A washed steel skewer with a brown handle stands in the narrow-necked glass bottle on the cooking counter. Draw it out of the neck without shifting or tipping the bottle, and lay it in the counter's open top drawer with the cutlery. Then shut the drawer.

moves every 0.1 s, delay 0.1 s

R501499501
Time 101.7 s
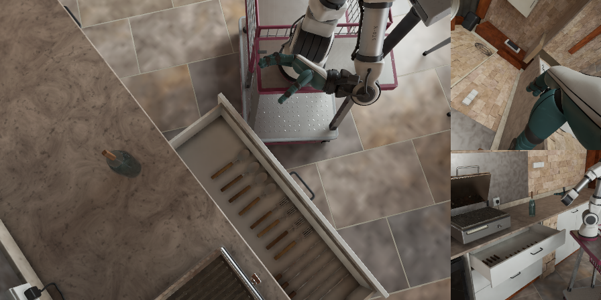C578 R537710345408508461461503592096t515488623i521606624m504606625r487607622e587649413

Rm500498500
Ri498500500m500481499r500489501
Ri496500500m500456485r500458494
Ri495500500m502445462r502437467
Rm502460457r503450448
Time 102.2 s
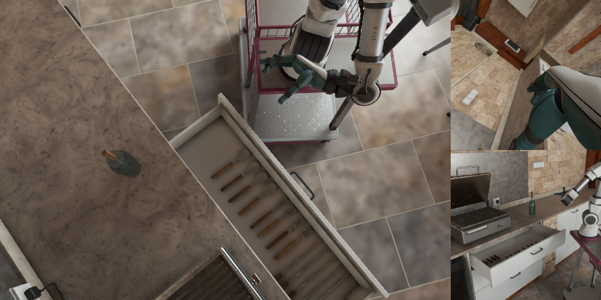C578 R537710345408508461461503592085t515488623i518605624m504571617r487576620e587649413

Ri498500500m502483470r502479458
Rr501497480
Rm500499494r500499493
Rt500501500i499500500m500500495r500500495
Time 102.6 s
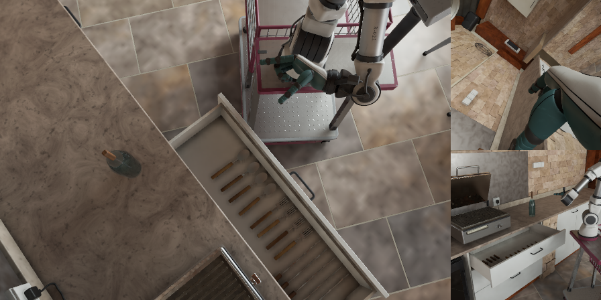C578 R537710345408508461461503592071t515488623i515605624m506543579r490540571e587649413

R496499499496501500500i500499500
R490499496490504501500t500502501i500498501
R482500491483507501500
R475500486476509502500t500503501i500497501
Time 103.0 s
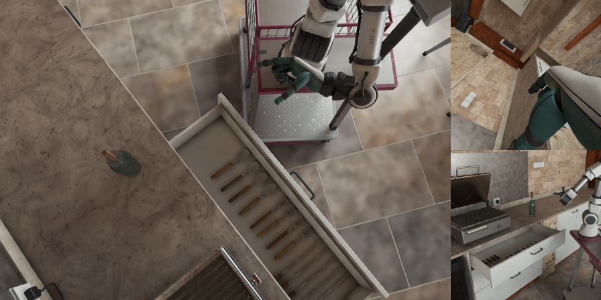C578 R534710344407504464465511593069t515489623i515604624m506543574r490540566e586649411

R470501483472510502500
R468500482470511502500t500503501i500497501
R467500482469511502500t500505501i500495501r500500499
R466500481468512502500t500509502i500491502m500500497r500500497
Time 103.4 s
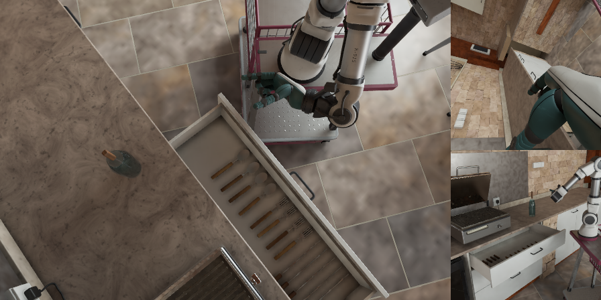C578 R522710337403490480478546586065t515492624i515601625m506543574r490540566e581648399

R467500481468511502500t500504501i500497501m500500499r500500499
R468499481469511502500t500512502i500489502m500500498r500500499
R467498482470511502500t500499499i500500499m500500502r500500502
R466499481470511502500i500503498
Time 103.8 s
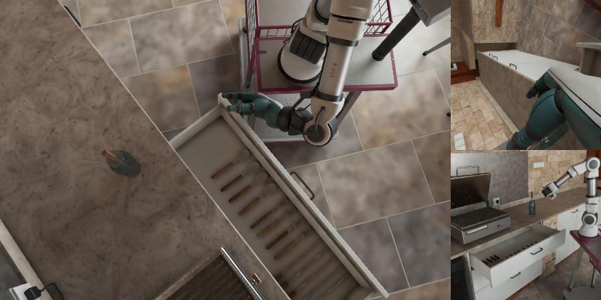C578 R507711330401483503488579560049t515503627i515590628m506543572r490540565e575648389

R467498481469511502500t500495498i500505498
R467498481468511502500t500500499i500499499
R467497482469511503500t500502500i500496500
R467497481470510503500t500504500i500496500
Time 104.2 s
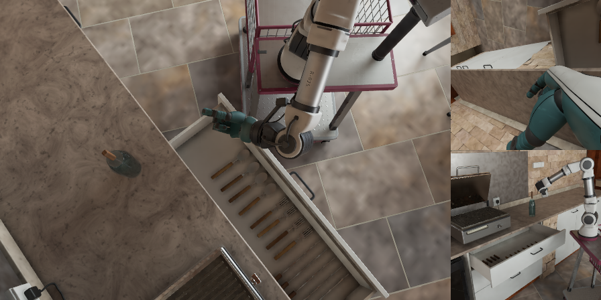C578 R493711322404487527493597521054t515499625i515593626m506543574r490540566e569650382

R467497481470510502500i500497500
R467497482469510502500t500503500i500497500
R467496483469510502500t500503500i500497500
R466496482468510502500i500497500
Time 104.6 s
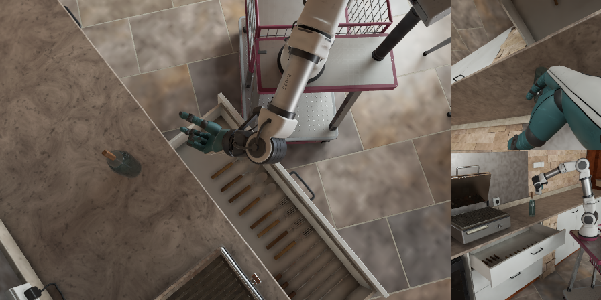C578 R479711315411499545489597480048t515503625i515589626m506543574r490540566e563651377

R467496482469511502500t500503500i500497500
R467496482469511502500t500503500i500497500
R467496483469510502500i500497500
R466495483468510503500t500503500i500497500e483505496
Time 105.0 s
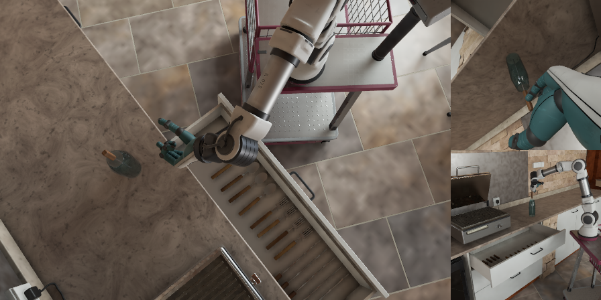C578 R464711308419519555480579443043t516507625i515585626m506543574r490540566e558653373

R466495483468511503500i500497500
R466496484469511502500t500503500i500496500
R467496484469510502500
R467496484469510503500t500503500i500496500
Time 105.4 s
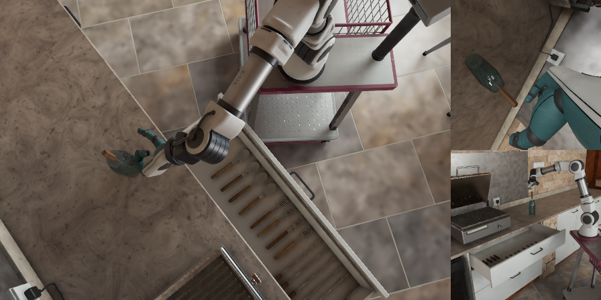C578 R450711301428542555466547419038t515509625i515581626m506543574r490540566e551655371

R469496485470510503500t500503500
R471496486472509502500t500503500i500497500
R477496490478507502500t500504500
R484497493484505502500
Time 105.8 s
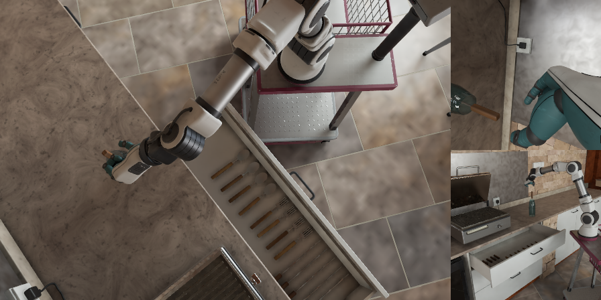C578 R436710294434562543451508413032t515513625i515577626m506543574r490540566e544658367

R492497496490503502500i500497500
Rt500507499i500492499m500500498r500500498
Rt500503500i500498500m500500499r500500499
Rt499500500i500503500m500500501r500500501
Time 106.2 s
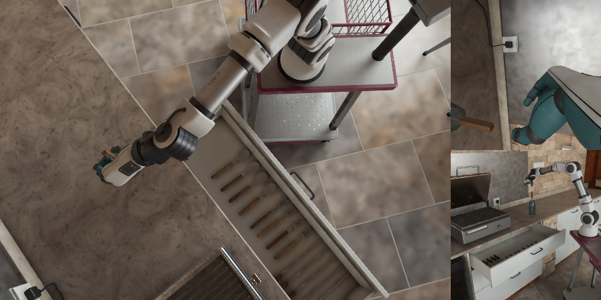C578 R433710292434564539449500414024t515518624i515572625m506543573r490540565e544658366

Rm500500501r500500501
Rt500499500m500500501
hold
R502497502
hold
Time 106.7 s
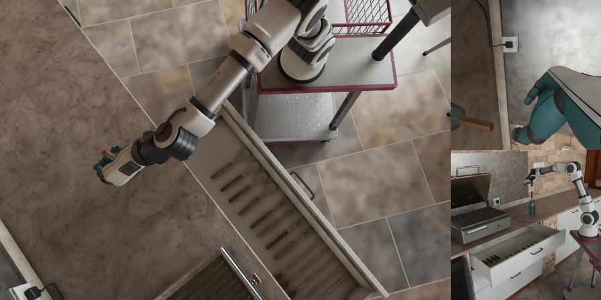C578 R434710292434564539449500414028t515517625i515576625m506543574r490540566e544658367

R502497502
hold
hold
R500510506t500501500i500499500
R498523511500500499500t500504500i500496500
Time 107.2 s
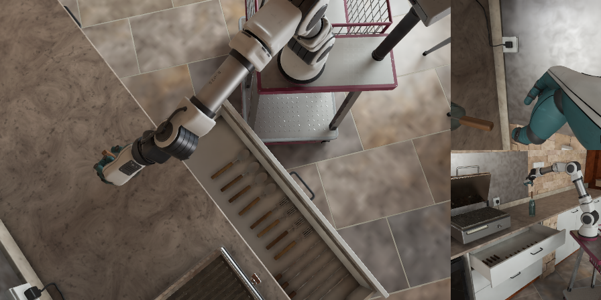C578 R434710292434564539449500414028t515517625i515577625m506543574r490540566e544658367

R495534514t500507499i500495499m500500499
R493537514t500505500i500496500m500501500
R491539512t500503500i500497500m500501500
R489535510t500508499i500492499m500500498r500500498
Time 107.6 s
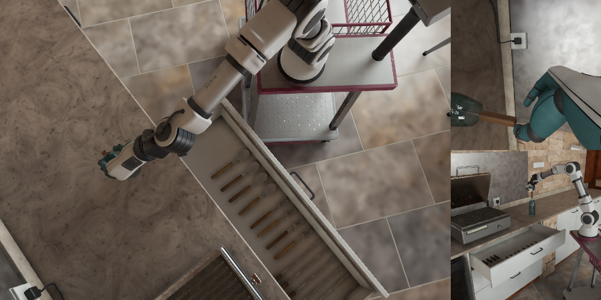C578 R431725297435565539449500414020t515523624i516572625m506544574r490540566e543659366

R490528508t500501500i500499500m500499500r501500500
R492519507t500508499i500493499m500500499r500500499e490506494
R496510504t500498501i500502501m500500502r500500501
Rt500505499i500495499m500501500r499500500
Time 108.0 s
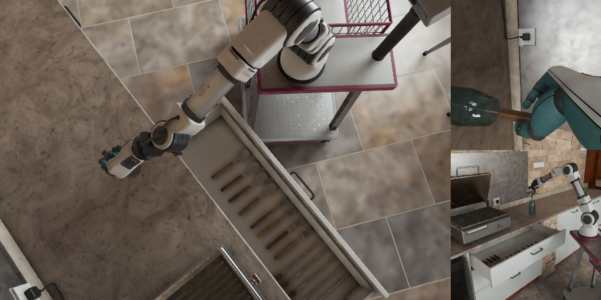C578 R427736300435565539449500414011t515529624i516566625m506543573r490540565e540661362

Rt499496501i499502501m500500501r500500501
Rt500504500i500497500
Ri500497501
Rt500505500i500495500
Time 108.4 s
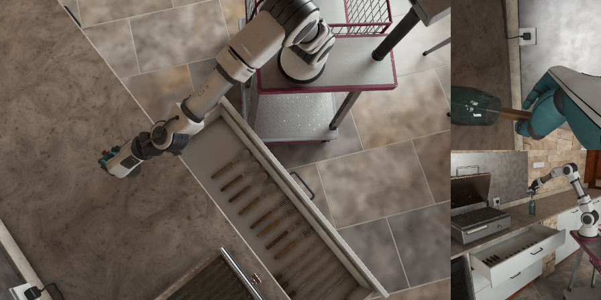C578 R427736300435565539449500414010t515529624i515566625m506543574r490540566e540662362

Rt500504500i500495500
Rt500504500i500494500
Rt500500499i500498500
Rt500507497i501492497m500500499r500500499
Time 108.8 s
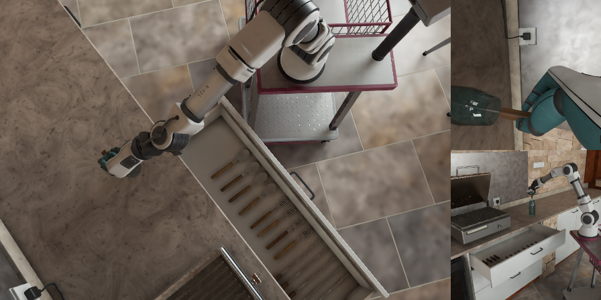C578 R427736300435565539449500414005t515533625i515561626m506543574r490540566e540662362

Rt502516495i503485494m500500497r500500497
Rt502522492i503480492
Ri503482493m500500497r500500497
Rm500500497r500500497
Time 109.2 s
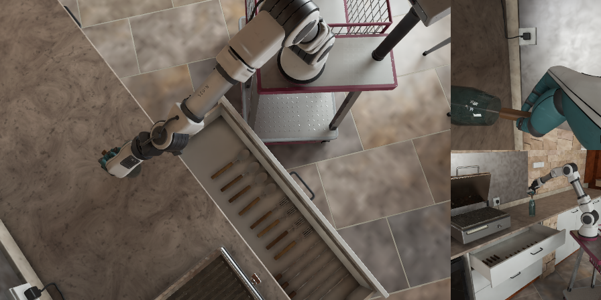C578 R427736300435565539449500414002t515534624i516559625m506544571r490540563e540662362

Rm500500497
Rm500500497r500500497
R501496501
R501486501t503520493i503481493m500500497r500501497
R501473502
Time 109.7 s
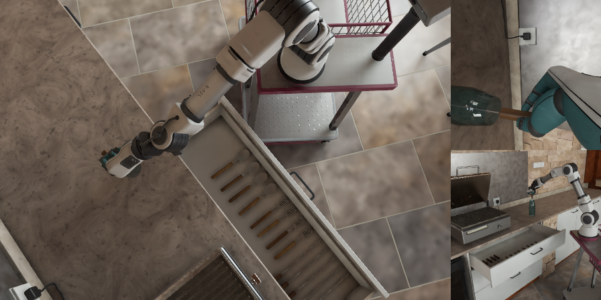C578 R427736300435565539449500414002t515534624i516559625m506544568r490540559e540662362

R501458502m500500497r500501498
R501448501
R502444501
R502444501i504481492m500501498r500501499
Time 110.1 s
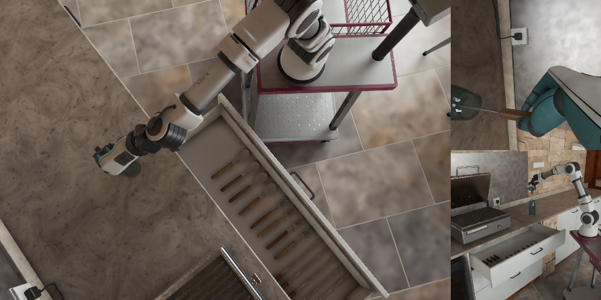C578 R427721300435565539449500414002t515534624i516560625m506544564r490541557e541659367

R501442501
R501444502
R501442502
R504447501499501500500
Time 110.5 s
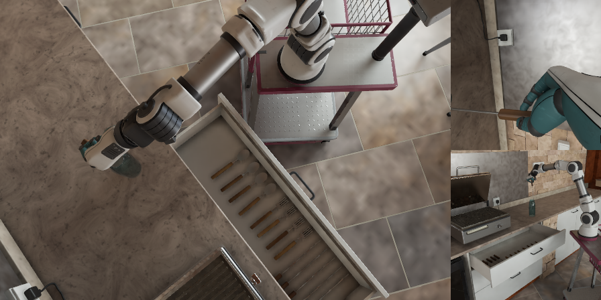C578 R427699300435565539449500414003t515534624i518559625m506545562r490542556e542658371

R515465498496502496500
R528488493493502492500
R539512490490503489500t505521492r500501500
R543530489488503487500
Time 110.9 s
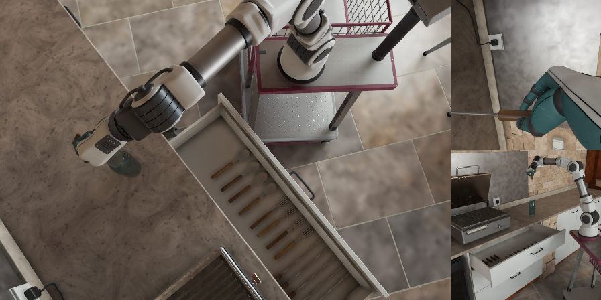C578 R432685299439570537447499415003t514534624i519559625m506545562r490542556e543657372

R545539489488503486500
R545540489488503486500
R545541489487504486500
R545541490487504486500
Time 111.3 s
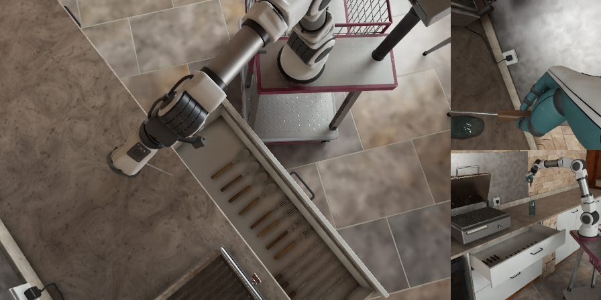C578 R450700293455585526443495418003t515534624i519559625m506545562r490543556e551654376

R544540490488503486500t506521492
R544540489488503486500e506497507
R543540489488504486500
R544542490487504485500
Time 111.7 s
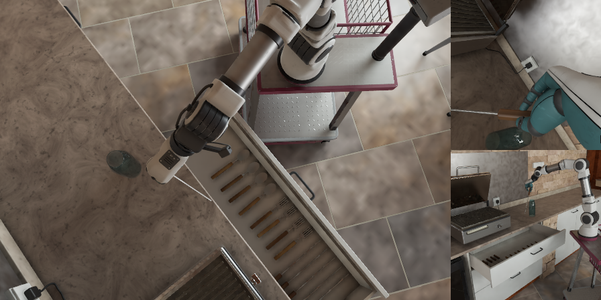C578 R469718288473596512438492422003t516534624i519559625m506545562r490543556e556652379

R545542489487503485500
R545541490488503486500
R545541489488503486500
R544541489488503486500
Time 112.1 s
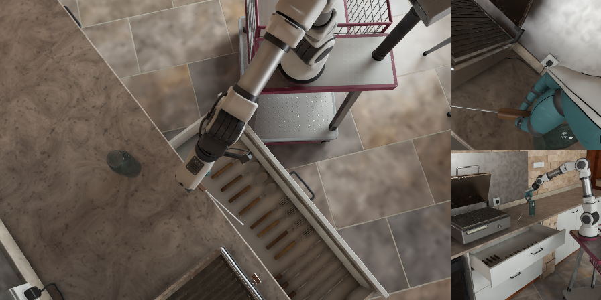C578 R488737282494600495432492427003t517534624i519559625m506545562r490543556e558651380

R543542490487503486500
R543543490487503486500
R538544491486504484500
R534546492485504483500
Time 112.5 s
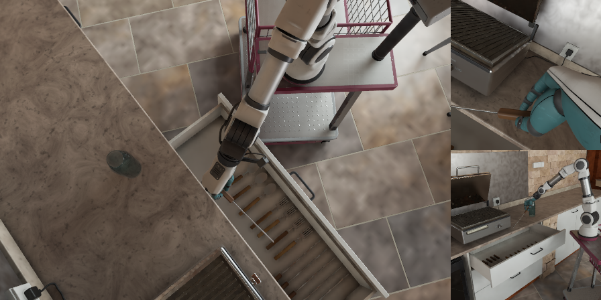C578 R506755277513597477428494431003t517534624i519559625m507545562r490543556e556652378

R527548495487504486500
R524551495491502490500e461521473
R518552496493501493500t505521492i500482492
R511552499494502493500
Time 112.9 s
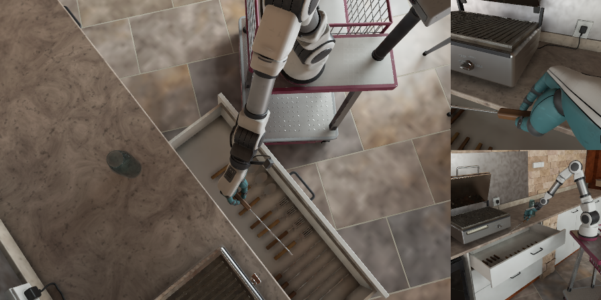C578 R519775273529587461423497436003t517534624i519559625m506545562r490543556e540658371

R505551501494502493500
R503548501494501493500i503483494
R501539502494501494500
R500530502495501496500
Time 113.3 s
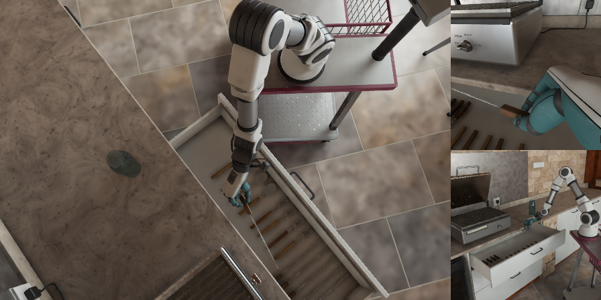C578 R522796272536580453422499438003t520534624i516559625m507545562r490543556e521672359

R501516502497501498500t499519493i503481493
hold
R501498501
hold
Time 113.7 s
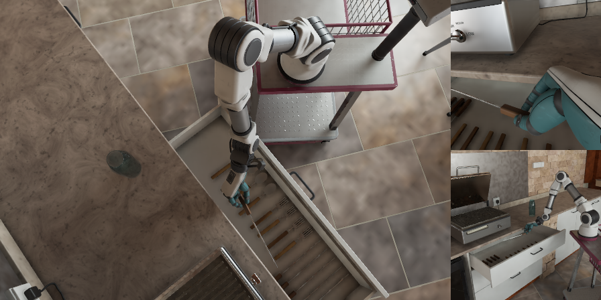C578 R522805272539576449421499439002t520535624i515560625m507545562r490543556e513681356

hold
hold
R500498501t499519493i504480492
R500498500
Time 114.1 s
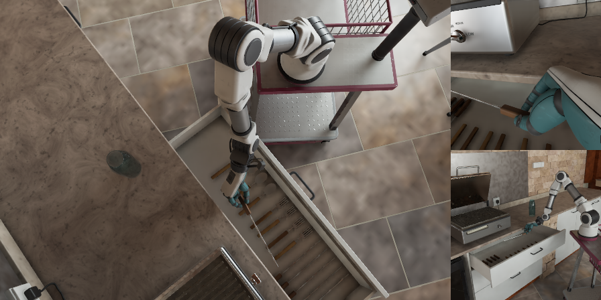C578 R522805272539577449421499439002t520535624i515560625m507545562r490543556e513681356

hold
hold
hold
R501511501501501500500
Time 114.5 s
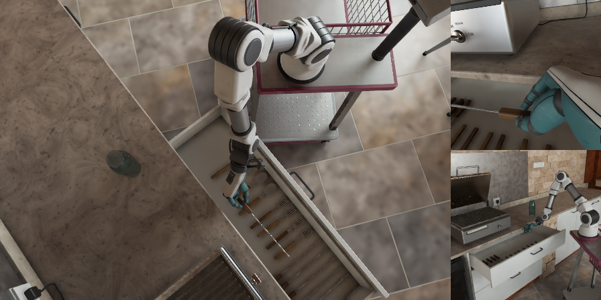C578 R522804272539577449421499439002t517535624i518560626m507545562r490543556e513681356

R500525501
R500537501501501501500
R499542501502502501500
R497543497502502501500
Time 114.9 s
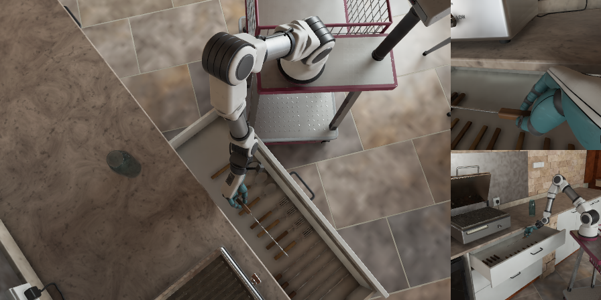C578 R521816272538578450420500440002t516535624i518560626m507545562r490543556e509688350

R491539494502502501500
R484533488
R479524485
R478520484
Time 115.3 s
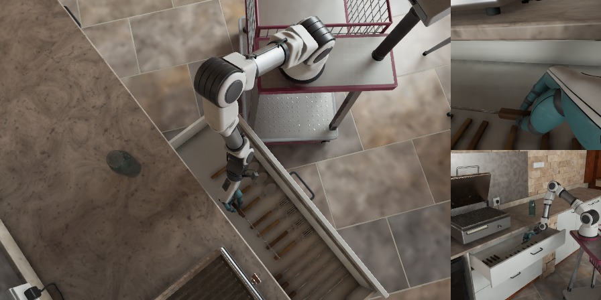C578 R516832268536579451419501442002t516535624i518560626m507545562r490543556e503703342

R481519486
R488519491
R495518496
R499510500
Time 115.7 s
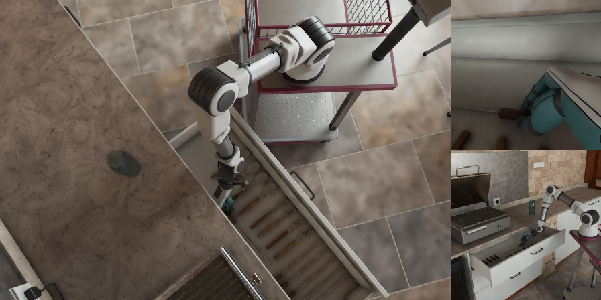C578 R510841263536579451419501442002t516535624i518560626m507545562r490543556e499712339

hold
R501498501
Rt504519493
hold
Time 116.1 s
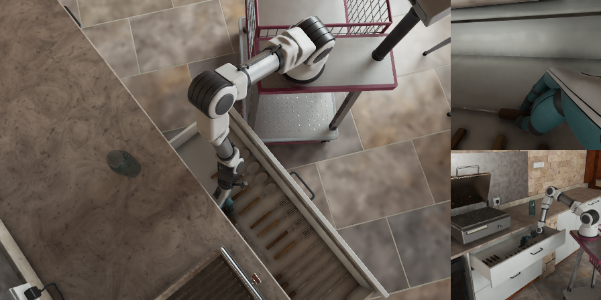C578 R509843263536579451419501442002t516535624i518560626m507545562r490543556e498715338

R501500501
R501503501
R500504500
R500504500
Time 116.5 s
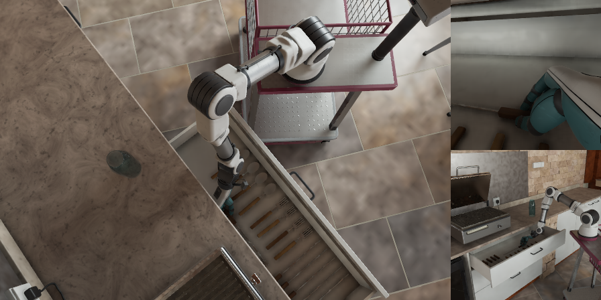C578 R509844263536579450419501442003t517535624i518560625m507545562r490543556e498716338

R501497501
hold
hold
hold
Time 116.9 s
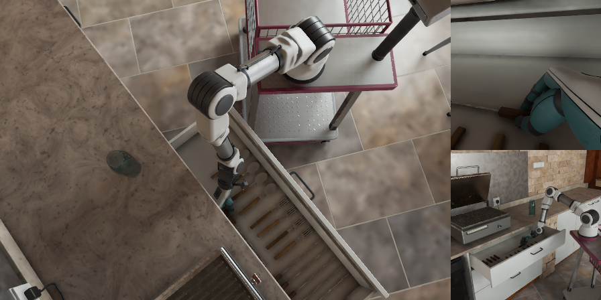C578 R510844263536579451419501442003t518534624i518560625m507545562r490543556e498716338

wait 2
Rt501511496i500489496
Rt500501500i500499500
Rt500498500i500502500
Rt501497500i501504500
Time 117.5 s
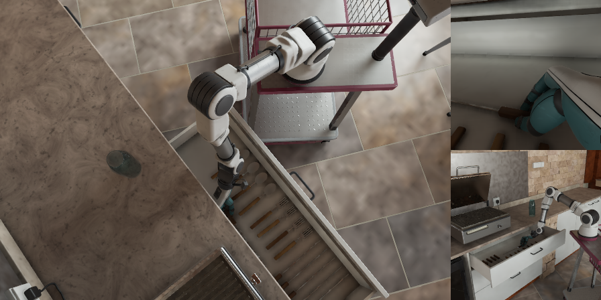C578 R509844263536579451419501442004t517533624i517560625m507545562r490543556e498716338

Rt500497500
Rt500498500
Rt499498500i499501500m500499505r500498504
Rt498498500i498501500m500498507r500497506
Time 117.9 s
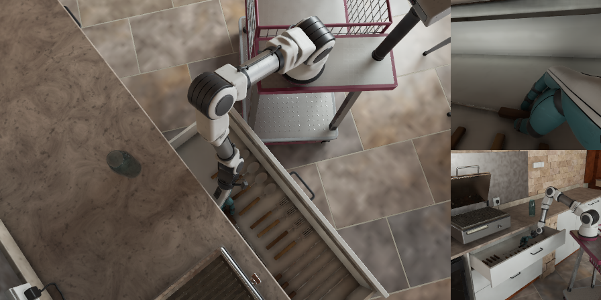C578 R509844263536579451419501442009t518530624i518564625m507545562r490543556e498716338

Ri497501500m500498508r500497507
Rm500500506r500499505
Rt499500500m500500502r500500504
Rm500500502
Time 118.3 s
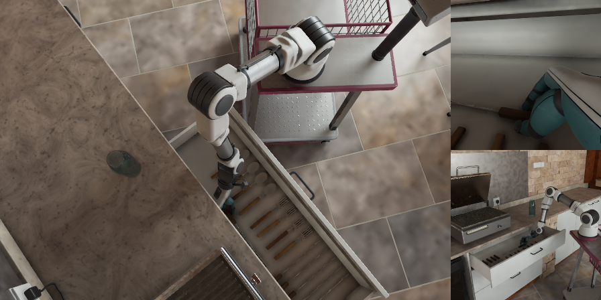C578 R509844263536579451419501442010t516528624i516565625m507543571r490540563e498716338

Rm500500502
R500494501t500498500i500502500
R501484501
R505474504
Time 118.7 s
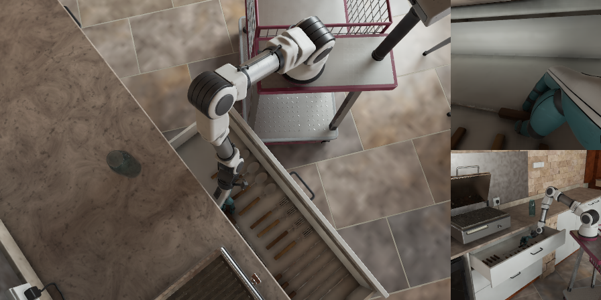C578 R509843263536579451419501442012t515528624i515566625m507543573r490540566e498716338

R513469510
R522469516
R530468519
R535466515500502501500
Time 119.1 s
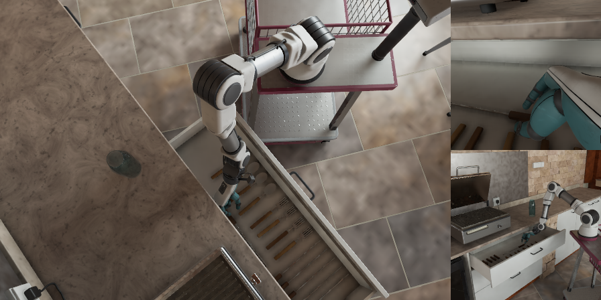C578 R516831267536579450419500442013t515527624i515567625m507543574r490540566e502705341

R539461506500505503500
R540460496500508505500
R541458489500509506500
R540458485500509506500
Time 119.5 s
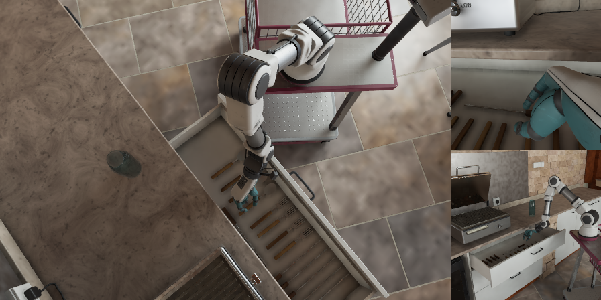C578 R531816268528581448414496449013t515527624i515567625m507543574r490540566e518690338

R542459484500510506500e559469494
R544462484500510506500
R548466485500510506500
R553472487500511507500
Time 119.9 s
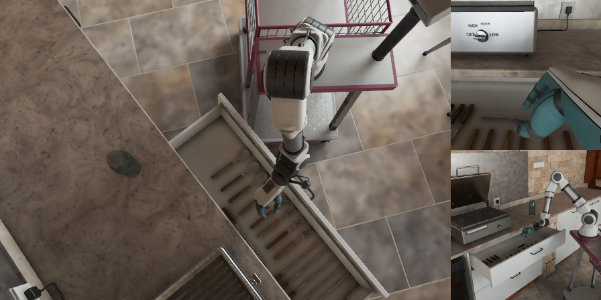C578 R547800262514582445409489461013t515527624i515567625m507543574r490540566e541676335

R557479490500514508500
R560485493500515509500e551507479
R560492496500514508500e545515475
R562496496500514508500e546521473
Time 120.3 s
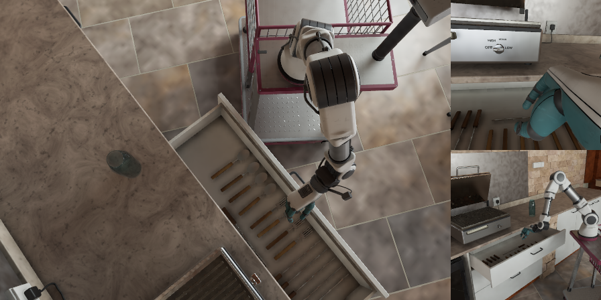C578 R569793258495583444405479478013t515527624i515567625m507543574r490540566e564674330

R563497496500514509500e548526473
R561498497500514509500
R562500497500514508500
R558505497500514508500
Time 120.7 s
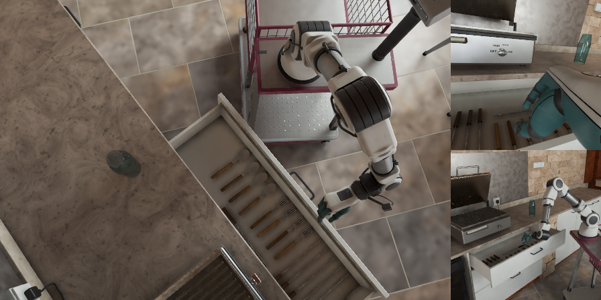C578 R593792257474581447405468497013t515527624i515567625m507543574r490540566e583683320

R551515496500513508500
R541528495500512508500
R525541494499509506500e531556476
R512547494499506504500
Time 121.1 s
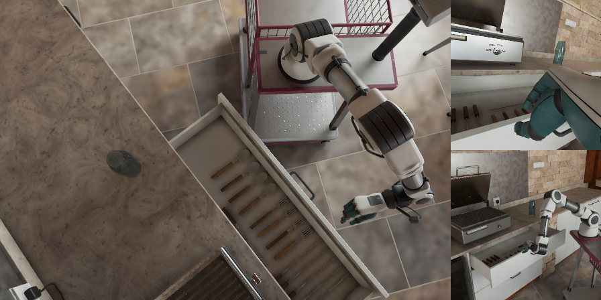C578 R612800255456577454410458514013t515526624i515567625m507543574r490540566e603700311

R505551494500505503500
R502549494500505503500
R498548493499505503500
R492538490499504502500
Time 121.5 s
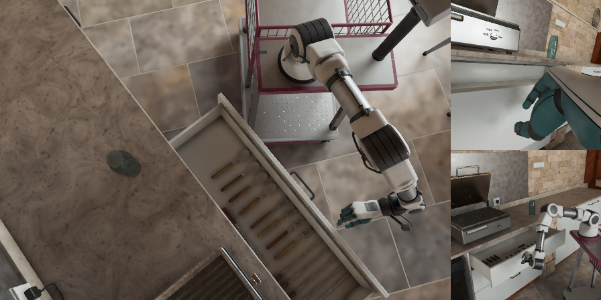C578 R614821252449575458414453521013t515526624i515567625m507543574r490540566e611722303

R485522486
R478508482
R475500481
R469499477499500501500
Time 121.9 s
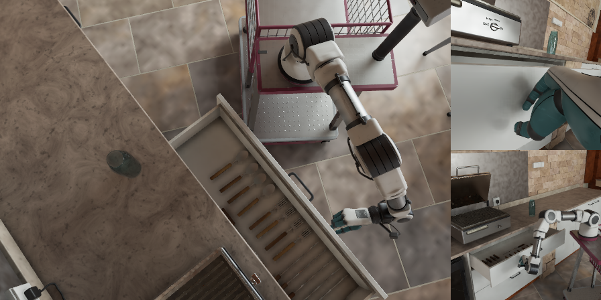C578 R608830246447574459416452524012t515526624i515565625m507543574r490540566e611733300

R462499472
R458499468498499502500i500504501
R455499466498499502500
R456499466498499502500
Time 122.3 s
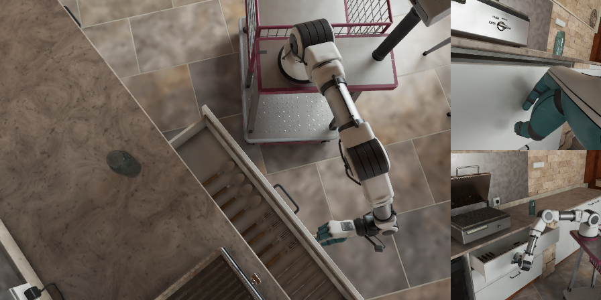C578 R593830235445572458417451525012t515527624i515565625m507543574r490540566e604735298

R455499466498500502500i499505501e476513492
R455499467498500502500
R455499467498499502500i499505502
R456499467498499502500i499506502
